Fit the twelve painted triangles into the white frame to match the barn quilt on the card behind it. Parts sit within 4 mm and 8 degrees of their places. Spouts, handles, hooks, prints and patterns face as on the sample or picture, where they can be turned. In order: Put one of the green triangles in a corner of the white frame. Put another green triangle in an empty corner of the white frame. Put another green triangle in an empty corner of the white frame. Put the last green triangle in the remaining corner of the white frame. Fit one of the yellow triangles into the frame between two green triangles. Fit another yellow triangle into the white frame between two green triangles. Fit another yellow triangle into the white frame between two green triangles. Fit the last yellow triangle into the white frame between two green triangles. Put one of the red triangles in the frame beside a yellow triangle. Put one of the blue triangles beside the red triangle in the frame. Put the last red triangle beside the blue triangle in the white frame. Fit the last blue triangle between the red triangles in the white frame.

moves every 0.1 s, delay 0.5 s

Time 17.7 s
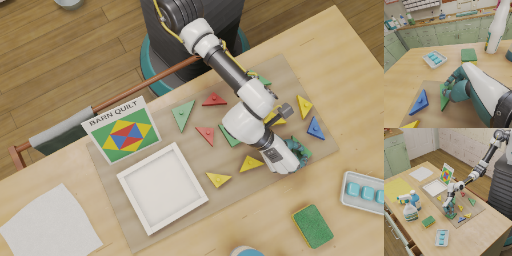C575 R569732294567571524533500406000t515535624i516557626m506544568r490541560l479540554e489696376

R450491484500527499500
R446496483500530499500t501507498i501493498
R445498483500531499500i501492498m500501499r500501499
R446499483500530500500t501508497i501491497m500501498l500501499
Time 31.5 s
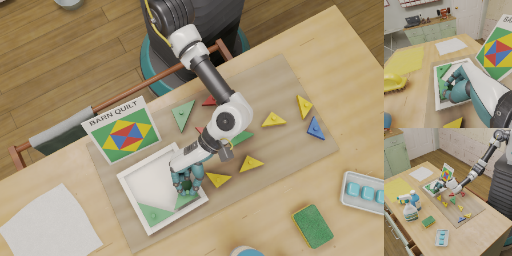C575 R494728269502571429400500498002t515533624i516555625m507545564r490542557l478541552e484696375

hold
R499497502
hold
hold
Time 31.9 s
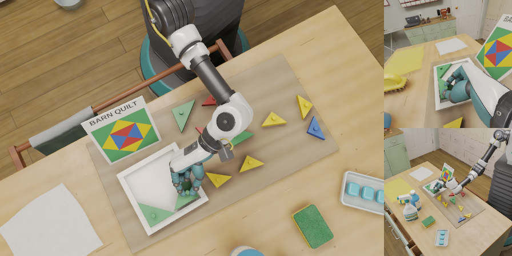C575 R494728269502571429400500498002t515533624i516556626m507544568r490542560l478540554e484696375

hold
R500499501501500500500
R501500500502500500500
R501502499504500500500
R502503500
R502503500
R503503501
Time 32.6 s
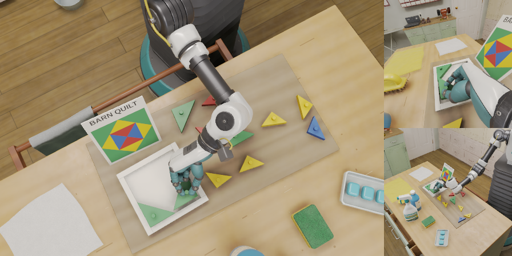C575 R493728269502571430400500498002t515534624i516556626m507544568r490542560l478540554e483696375

R503502501
R503501501
hold
R501498500
